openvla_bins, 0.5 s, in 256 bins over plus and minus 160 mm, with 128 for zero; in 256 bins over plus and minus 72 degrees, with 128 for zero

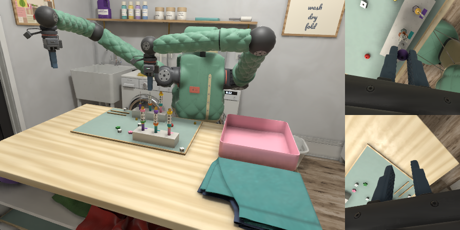R -557 -235 1037, -3 93 36, -60 -31 74, 28. L -115 -142 1140, -3 93 35, 6 -35 93, 17. Camera 1322, 3 -93 -36

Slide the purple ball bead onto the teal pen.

128 128 128 128 128 128 65 127 143 136 128 128 128 31
